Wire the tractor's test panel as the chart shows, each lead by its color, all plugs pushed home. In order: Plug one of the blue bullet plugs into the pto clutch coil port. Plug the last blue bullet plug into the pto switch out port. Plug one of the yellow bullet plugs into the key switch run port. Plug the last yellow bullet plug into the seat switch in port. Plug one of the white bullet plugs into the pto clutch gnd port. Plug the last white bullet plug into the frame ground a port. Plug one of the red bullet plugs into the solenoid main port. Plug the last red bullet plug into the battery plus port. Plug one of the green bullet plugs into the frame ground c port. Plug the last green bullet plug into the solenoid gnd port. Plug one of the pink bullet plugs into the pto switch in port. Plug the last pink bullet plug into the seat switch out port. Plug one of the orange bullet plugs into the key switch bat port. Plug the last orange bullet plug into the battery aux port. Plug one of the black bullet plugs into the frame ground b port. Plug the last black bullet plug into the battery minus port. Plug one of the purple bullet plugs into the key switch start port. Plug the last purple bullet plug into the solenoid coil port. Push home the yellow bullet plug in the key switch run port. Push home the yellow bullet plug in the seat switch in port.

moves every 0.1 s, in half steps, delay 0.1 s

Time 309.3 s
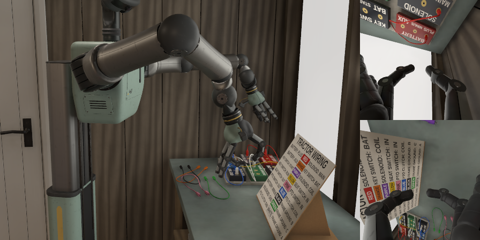C511 R556589548538593502408538486023t500479629i523602629m500519631r477602629e497493484 L604590735539592504473507596022t500521645i523397629m500481646r477402633e503519726

Lr500496496 B514448500
Lr500497497 B515442500
B515441499
B515442499
B514447500
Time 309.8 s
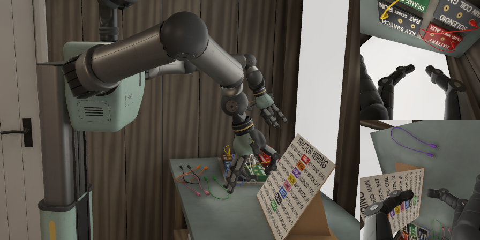C511 R559590514538593502408538487023t500479629i523602629m500519631r477602629e501493453 L608589701539592505473507596022t500521645i523397629m500481646r477398629e506519694

B512456500
B509466500
B506478500
B503490500
hold
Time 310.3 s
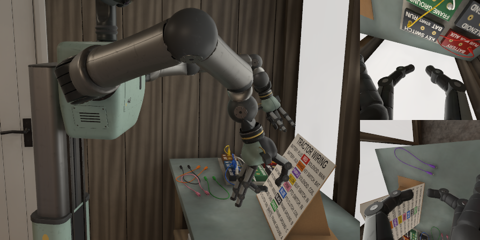C511 R561590497538593503408538487023t500479629i523602629m500519631r477602629e502493437 L610589684539592505473506596022t500521645i523397629m500481646r477398629e508519678

hold
hold
hold
hold
hold
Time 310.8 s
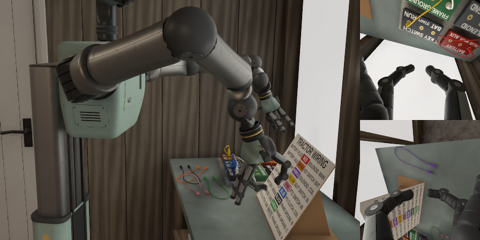C511 R561590498538593502408538487023t500479629i523602629m500519631r477602629e502493437 L610590686539592505473507596022t500521645i523397629m500481646r477398629e508519678

hold
hold
hold
L468504496
L435510487500500503500
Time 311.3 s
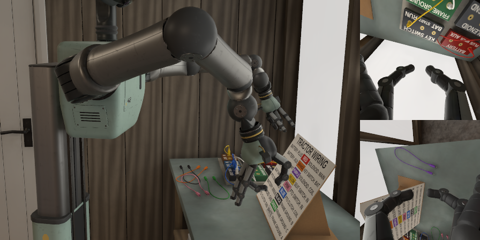C511 R561590498538593502408537487023t500479629i523602629m500519631r477602629e503493437 L606591685539592505473507596022t500521645i523397629m500481646r477398629e506519680

L402516485502500506500
L382522485501500509500
L374526483500500510500
L374526483500500510500
L375526482501498512500
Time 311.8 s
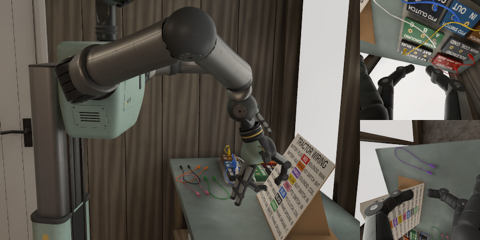C511 R561590498538593502408538487023t500479629i523602629m500519631r477602629e502493437 L577597681532595506472504596022t500521645i523397629m500481646r477398629e482519691

L375528482499498513500
L375528482499500513500
L376526484500500514500e432492511
L374526483500498514500e431496506
L374526483500498514500
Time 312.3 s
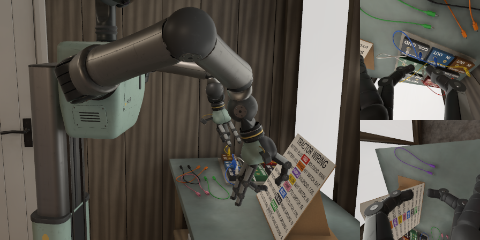C511 R561590498538593502408538487023t500479629i523602629m500519631r477602629e503493437 L543604677521598507470499596022t500521645i523397629m500481646r477398629e461516694

L376528484500500514500
L374528483500500514500
L375526482499500513500e428486491
L374528483500500510500e422488486
L374528483500498510500e424482482
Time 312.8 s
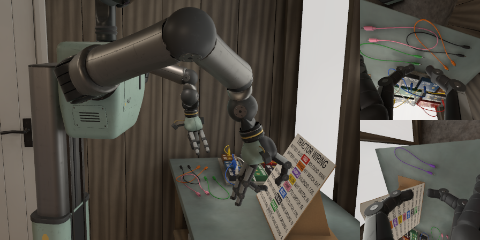C511 R561590498538593502408538487023t500479629i523602629m500519631r477602629e503493437 L509612673509599508470495595022t500521645i523397629m500481646r477398629e440512692

L379526484500498510500e425476479
L405520486500500507500e440480481
L437512490e460490484
L468506496
hold
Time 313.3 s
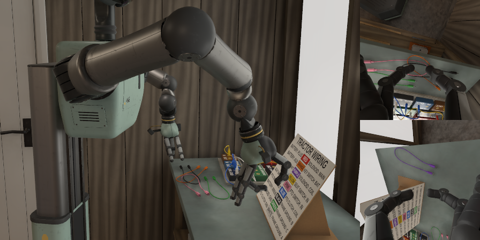C511 R561590498538593502408538487023t500479629i523602629m500519631r477602629e503493437 L488617670504600508470494595022t500521645i523397629m500481646r477398629e425508687

hold
hold
hold
hold
B499501504
B497504516
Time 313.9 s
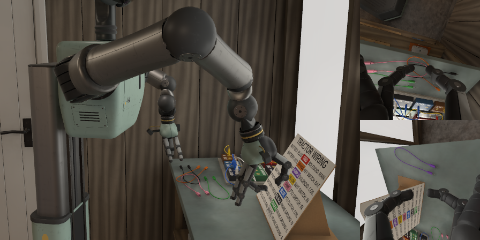C511 R561590498538593502408538487023t500479629i523602629m500519631r477602629e503493438 L488617670504600508470494595022t500521645i523397629m500481646r477398629e424508688

L497498500 B493509532
B489514547
B486517558
B485519565
B484519568
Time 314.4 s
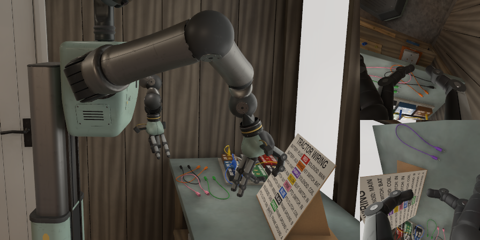C511 R564590527537593508412538472023t500479629i523602629m500519631r477602629e517493460 L464617684503600508455494589022t500521645i523397629m500481646r477398629e395508692

B485518566
B487516558
B490513546
B493508531
B497504515
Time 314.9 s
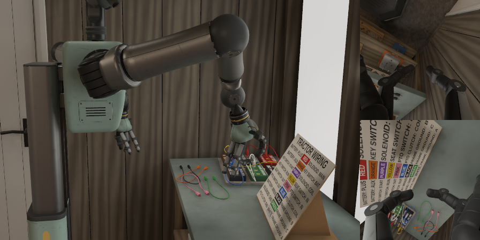C511 R560590565534593516419538454023t500479629i523602629m500519631r477602629e528493487 L428617698501600508437494578022t500521645i523397629m500481646r477398629e363508691

B501503510
B506505520
B510509538
B513513552
B515516561
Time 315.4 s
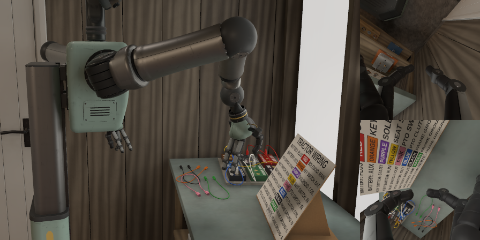C511 R562590585532593520425538445023t500479629i523602629m500519631r477602629e539493505 L416616702500600509429494570022t500521645i523397629m500481646r477398629e352508689

B517518566
B517518567
B516516563
B513513554
B510510542
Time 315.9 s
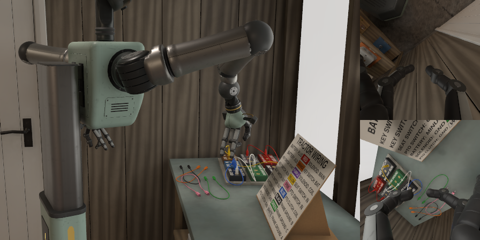C511 R559590627527593526439537430023t500479629i523602629m500519631r477602629e556493545 L392617710498600508415494553022t500521645i523397629m500481646r477398629e331508681

B506507528
hold
hold
hold
hold
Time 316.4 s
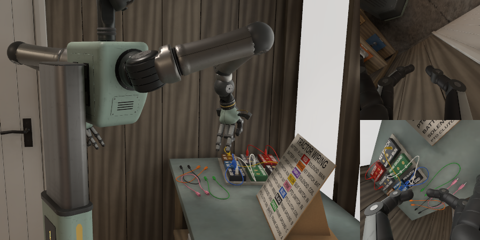C511 R556590638525593528444538426023t500479629i523602629m500519631r477602629e558493554 L384617710498600508412494547022t500521645i523397629m500481646r477398629e327508678

R500500500
hold
hold
hold
hold
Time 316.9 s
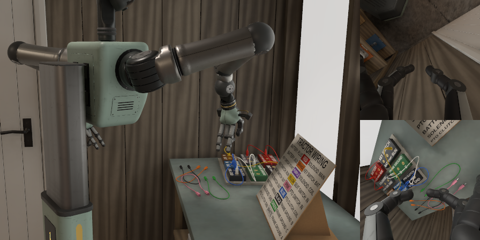C511 R557590639525593528444537426023t500479629i523602629m500519631r477602629e558493554 L384617710498600508412494547022t500521645i523397629m500481646r477398629e327508678

hold
R487504519500504503500
R471510542499510508500
R457518564498518514500
R450520579495524518500
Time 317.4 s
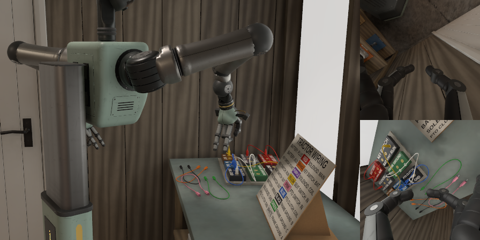C511 R553591644523594526438534429023t500479629i523602629m500519631r477602629e557495565 L384617710498600509412494547022t500521645i523397629m500481646r477398629e327508678

R447520581493528522500
R449518577493530522500e468520598
R451520573493532522500e463526597
R453520572490532521500e458530593
R454530571489534522500
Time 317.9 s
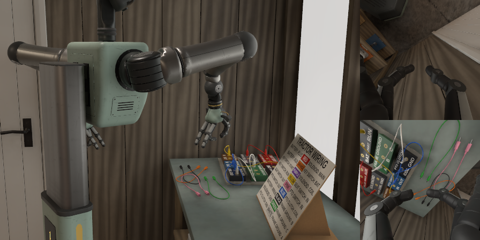C511 R539598667509599514416515448023t500479629i523602629m500519631r477602629e548502592 L384617710498600508412494547022t500521645i523397629m500481646r477398629e327508678

R458540569489534520500
R464558557488532518500
R474576543487530516500
R486590522489528512500
R496594505490524510500
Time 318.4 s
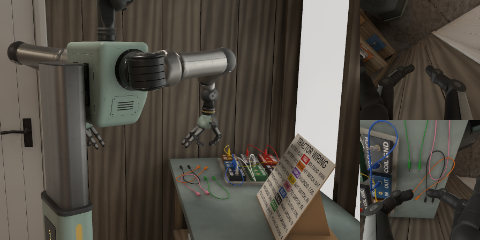C511 R529613682493600501403493476023t500479629i523602629m500519631r477602629e533519612 L384617710498600508412494547022t500521645i523397629m500481646r477398629e327508678

R500578497495514506500
R500552497500506503500
R500526497
hold
hold
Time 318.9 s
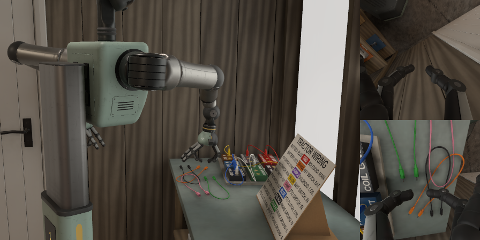C511 R528629683488599498402488486023t500479629i523602629m500519631r477602629e528528616 L384617710498600508412494547022t500521645i523397629m500481646r477398629e327508678

hold
hold
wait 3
R499516498500500497500
R498538504501500494500
R497562509501502492500
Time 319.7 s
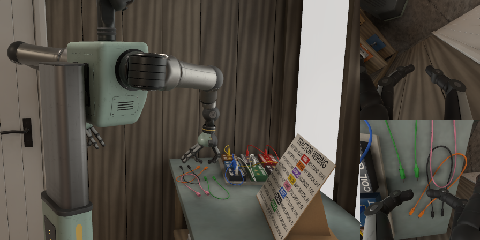C511 R528633683490600498402490486023t500479629i523602629m500519631r477602629e526531617 L384617710498600508412494547022t500521645i523397629m500481646r477398629e327508678

R496572512503502491500
R495560506503500493500
R499538498
R502520486
R503508476
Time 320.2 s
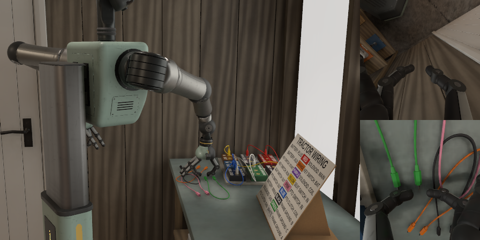C511 R528647685495600499401495486023t500479629i523602629m500519631r477602629e518541620 L384617710498600508412494547022t500521645i523397629m500481646r477398629e327508678

R505500472
R502500472
R499502481
R499504491
Rt500501500
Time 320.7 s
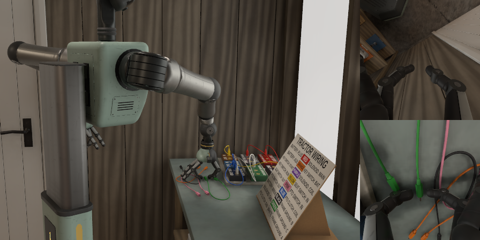C511 R529648680495600500401495486023t500479629i523602629m500519631r477602629e525540616 L384617710498600508412494547022t500521645i523397629m500481646r477398629e327508678

R498502497
hold
hold
Rt500502500m500498500
Rt500505500m500495500
hold
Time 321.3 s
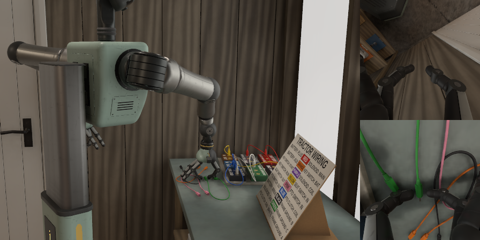C511 R529648680495600500401495486019t500481629i523602629m500518631r477602629e524540616 L384617710498600508412494547022t500521645i523397629m500481646r477398629e327508678

Rm500495500
Rt500503500m500495500
Rm500495500
Rt500503500
Rt500499500m500498499
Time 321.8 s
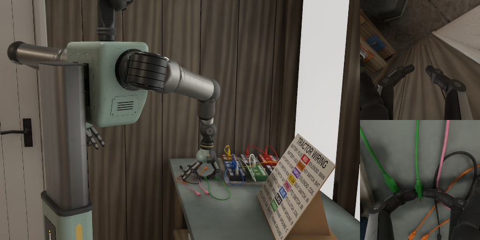C511 R529648680495600500401495486009t500485629i523602629m500512631r477602629e524540616 L384617710498600508412494547022t500521645i523397629m500481646r477398629e327508678

Rt500502499i500498502m500495497r500498502
Ri500495504m500494497r500495504
R499494496t500503499i500494505r500494505
R499468496i500494505r500494505
R500442497500504503500i500494505m500495498r500494505
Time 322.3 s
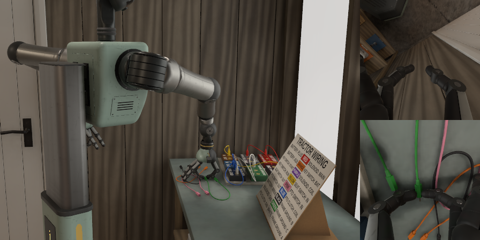C511 R529646680495600500401495486006t500486628i523597634m500509630r477597634e526538615 L384617710498600508412494547022t500521645i523397629m500481646r477398629e327508678

R502432496504522517500t500503499i500493505m500495498r500493505
R503434493510540532500t500504498i500494504m500494497r500494504
R504436492513550540500t500505498i500494504m500493497r500494504
R503432493513552542500i500493504m500492496r500493504e564498424
R503410493512558545500i500493504r500493504e566496413
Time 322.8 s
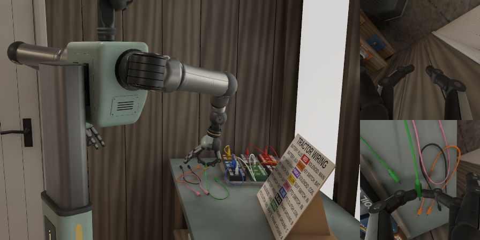C511 R529628680471595514407468519005t500486629i523588640m500509631r477588640e542533600 L384617710498600508412494547022t500521645i523397629m500481646r477398629e327508678

R501386494512562548500i500494503r500494503
R501372494510556546500i500494503r500494503
R501368494510550539500i500495502m500493496r500495502
R499372496509540530500i500496502r500496502
R498374497510530525500t500504498i500497501
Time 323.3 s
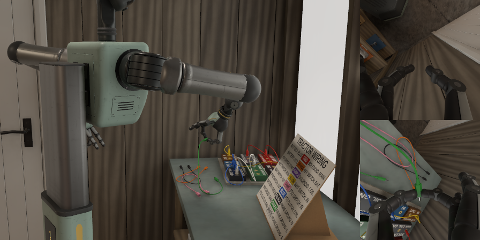C511 R529594679453577542443437553005t500486629i523579644m500509631r477579644e556533575 L384617710498600508412494547022t500521645i523397629m500481646r477398629e327508678

R499372498513524518500i500499501m500494497
R500368497515520514500
R499370496517516510500i500501500r500501500e514472461
R499370496519512506500i500501499r500501499
R499372496520510501500
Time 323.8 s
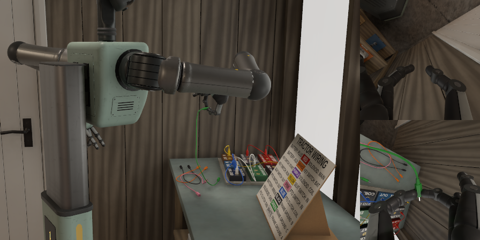C511 R529559679454565560460424551005t500486629i523579645m500509631r477579645e560527563 L384617710498600508412494547022t500521645i523397629m500481646r477398629e327508678

R498372497520508498500i500502499r500502499
R498372497522508497500
R499370496523508494500i500502499r500502499
R499372496524506493500r500501499
R498378497524504493500e501458487
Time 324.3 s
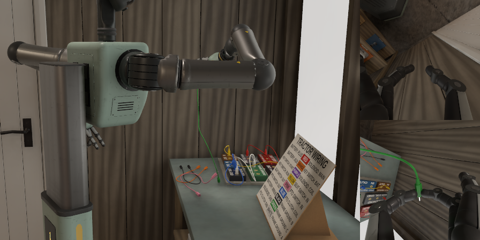C511 R529524679462553576460417538005t500486629i523581643m500509631r477581643e561518558 L384617710498600508412494547022t500521645i523397629m500481646r477398629e327508678

R499404496518504495500e500464490
R499434496512504496500t500503499i500502499m500495497r500501500
R499468496
hold
R500498497502500499500
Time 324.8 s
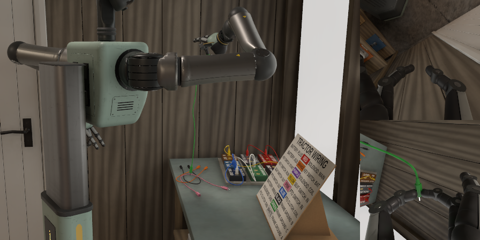C511 R529508679465546581458415531005t500486629i523583643m500509631r477583643e561513557 L384617710498600508412494547022t500521645i523397629m500481646r477398629e327508678

Rr500501499
hold
Ri500501499
Rr500501499
hold
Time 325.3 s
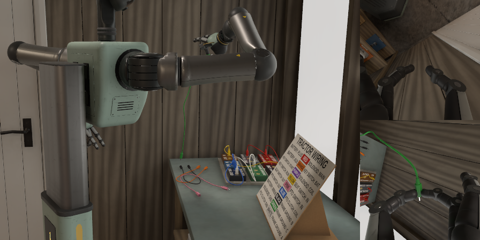C511 R529508679465546582458415530005t500486629i523583642m500509631r477583642e561513556 L384617710498600508412494547022t500521645i523397629m500481646r477398629e327508678

hold
hold
hold
hold
hold
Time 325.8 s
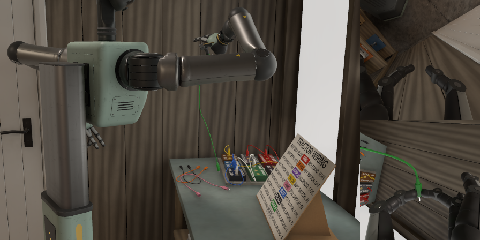C511 R529509679465546582458415530005t500486629i523584642m500509631r477584642e561513556 L384617710498600508412494547022t500521645i523397629m500481646r477398629e327508678

Ri500501500r500501500
hold
hold
hold
hold
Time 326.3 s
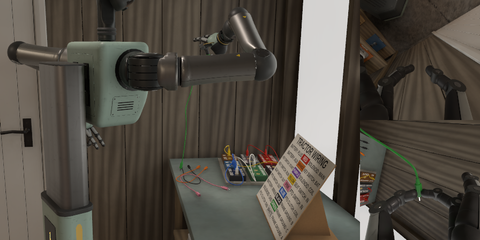C511 R529509679465546582458415530005t500486629i523585642m500509631r477585641e561513556 L384617710498600508412494547022t500521645i523397629m500481646r477398629e327508678

hold
hold
hold
hold
hold
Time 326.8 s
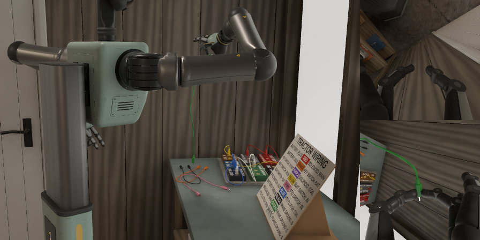C511 R529509679465546582458415530005t500486629i523585642m500509631r477585641e561513556 L384617710498600508412494547022t500521645i523397629m500481646r477398629e327508678

hold
hold
hold
hold
hold
